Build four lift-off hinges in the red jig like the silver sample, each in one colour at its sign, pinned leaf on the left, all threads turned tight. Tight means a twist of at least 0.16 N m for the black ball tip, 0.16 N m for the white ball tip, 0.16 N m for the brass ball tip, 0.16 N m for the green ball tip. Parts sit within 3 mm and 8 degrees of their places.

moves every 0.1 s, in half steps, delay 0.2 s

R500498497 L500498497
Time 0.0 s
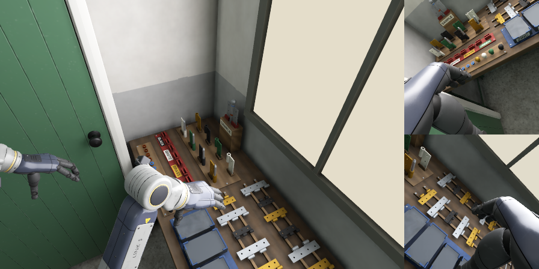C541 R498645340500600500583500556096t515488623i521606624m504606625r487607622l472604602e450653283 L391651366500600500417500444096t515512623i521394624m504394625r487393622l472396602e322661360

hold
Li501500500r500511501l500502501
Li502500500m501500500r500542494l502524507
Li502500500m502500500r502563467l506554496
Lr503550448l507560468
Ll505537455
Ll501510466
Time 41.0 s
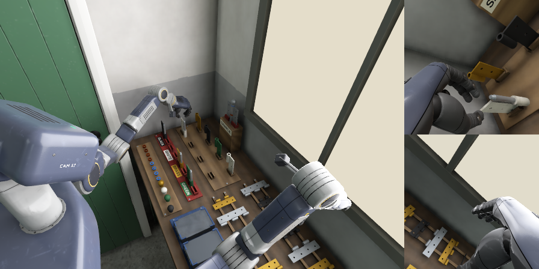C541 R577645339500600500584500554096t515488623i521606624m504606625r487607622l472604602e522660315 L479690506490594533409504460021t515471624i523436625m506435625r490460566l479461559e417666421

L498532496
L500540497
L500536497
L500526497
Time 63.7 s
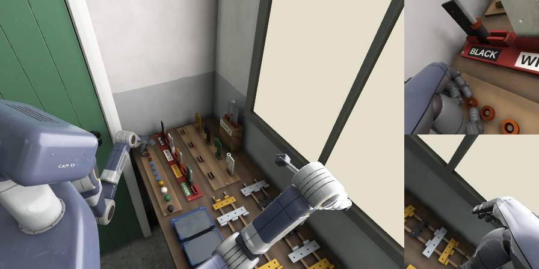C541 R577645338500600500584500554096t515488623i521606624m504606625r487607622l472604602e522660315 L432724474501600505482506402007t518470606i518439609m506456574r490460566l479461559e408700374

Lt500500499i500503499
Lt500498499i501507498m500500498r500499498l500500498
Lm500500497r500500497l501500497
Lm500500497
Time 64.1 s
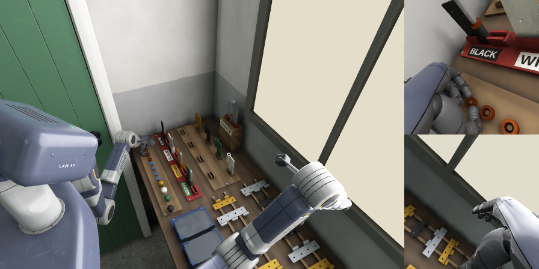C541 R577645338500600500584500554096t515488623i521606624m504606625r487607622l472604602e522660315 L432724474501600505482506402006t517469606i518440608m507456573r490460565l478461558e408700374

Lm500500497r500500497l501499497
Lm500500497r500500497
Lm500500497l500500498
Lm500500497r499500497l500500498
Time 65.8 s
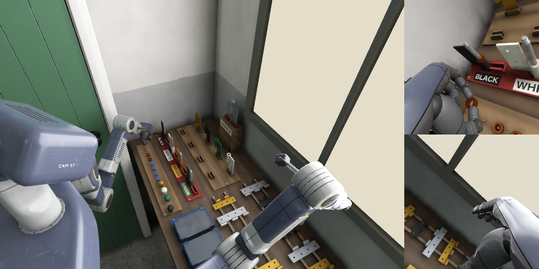C541 R577645338500600500584500554096t515488623i521606624m504606625r487607622l472604602e522660315 L441700473502600505462506408006t518468607i518440608m507455565r490459558l479459552e404693390

L571464486498536499500
L576482485498534499500
L574494486500530500500
L555500487501522498500
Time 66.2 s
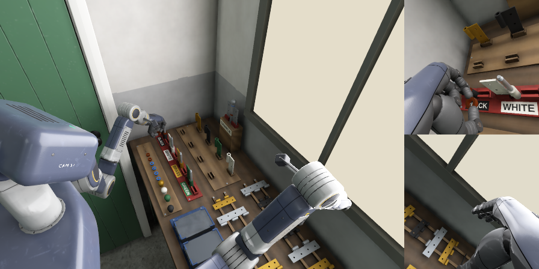C541 R577645339500600500584500554096t515488623i521606624m504606625r487607622l472604602e522660315 L456691471503600504438505421006t518468607i518440608m507455565r490459558l478459552e406688399

L534500491501514498500e504494511
L515498494
hold
L500498497
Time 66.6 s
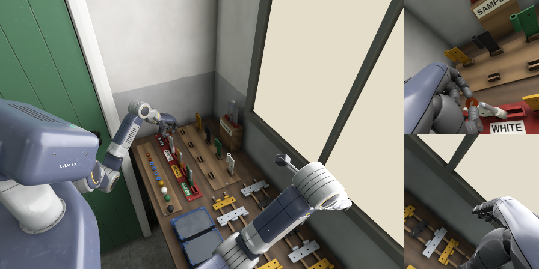C541 R577645338500600500584500554096t515488623i521606624m504606625r487607622l472604602e522660315 L467691469503600504427505432006t518468607i518440608m507455565r490459558l478459552e407687402

hold
hold
L500506497
L498512499
L498520499
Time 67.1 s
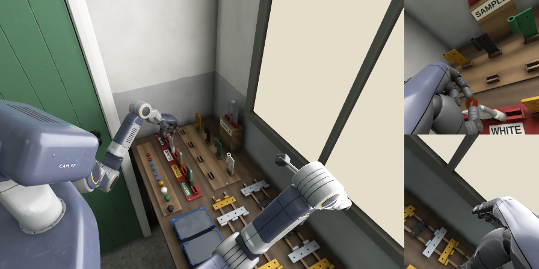C541 R577645339500600500584500554096t515488623i521606624m504606625r487607622l472604602e522660315 L467691469504600504427505431006t518468607i518440608m507455565r490459558l478459552e407687401

L500524497
L500522497
L500518497
L500520497
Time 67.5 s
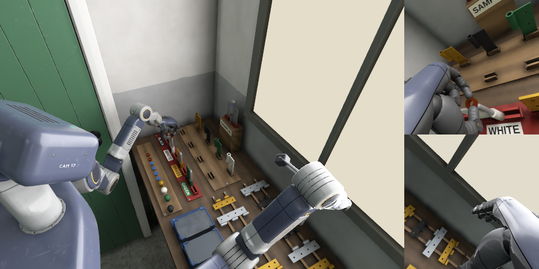C541 R577645339500600500584500554096t515488623i521606624m504606625r487607622l472604602e522660315 L467696469504600503428505431006t518468607i518440608m507455565r490459558l478459552e407689399

L500524497t501497498r500499500
L500522497
L498518496t500498499i500503499
Lt500499500i500501500
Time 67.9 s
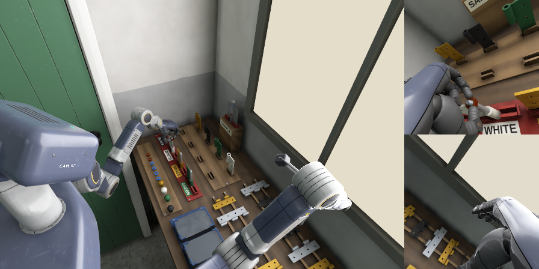C541 R577645338500600500584500554096t515488623i521606624m504606625r487607622l472604602e522660315 L468701469504600503428505431006t518468607i518440608m507455565r490458558l479459552e408691396

Lt499501500i500499500r500501500
L500498497t500503500i500498499
Lt500504499i500497499
Lt500505501i500496500
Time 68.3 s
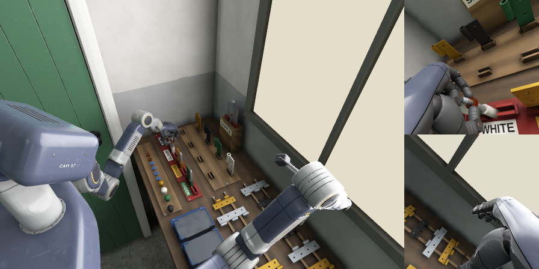C541 R577645338500600500584500554096t515488623i521606624m504606625r487607622l472604602e522660315 L467703469504600504428505431008t518470607i518438609m507455565r490459558l479459552e408691395

Lt500502500i500495500m500501504r500500503l500501503
Lm500500503r500500504
Lm500502506r500501503
Li499500500m500502507r500500502l500500502
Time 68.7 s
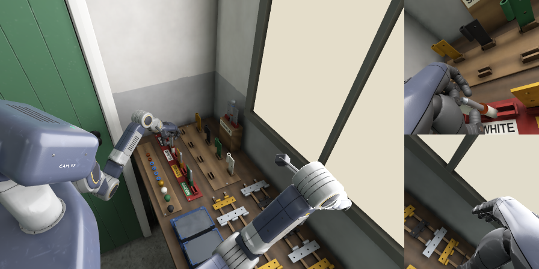C541 R577645339500600500584500554096t515488623i521606624m504606625r487607622l472604602e522660315 L467703469504600504428505431014t518473607i518433608m507456567r490459559l478460554e408691395

Lm499501507r500500502
Lm499499506r500500502l500500502
Lm499498505r500500502
Lm500498504r500500502l501500502
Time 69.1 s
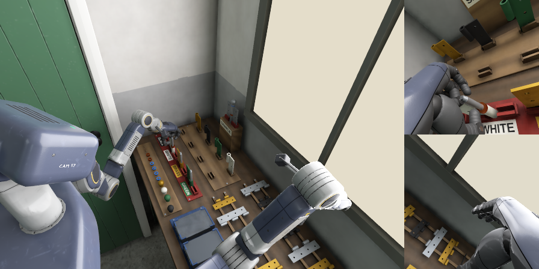C541 R577645338500600500584500554096t515488623i521606624m504606625r487607622l472604602e522660315 L467703469504600504428505431013t518473606i517433608m506458575r490459563l478460557e408691395

Lr500500502
L500490497
L498476499t499502500i500499500m500499501l500501501
L492458501
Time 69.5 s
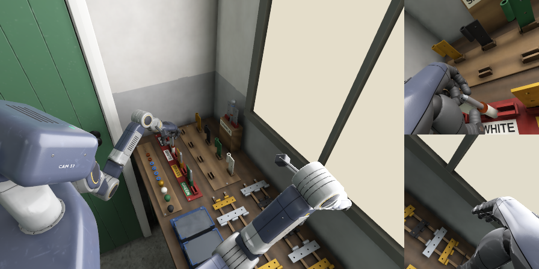C541 R577645338500600500584500554096t515488623i521606624m504606625r487607622l472604602e522660315 L467702469504600504428505431014t518473606i517432608m506456578r490459565l479460558e408691396

L480444500m500500499
L453452502500490500500m500500498
L425476503500476500500e476502492
L415504503500470500500m500500498
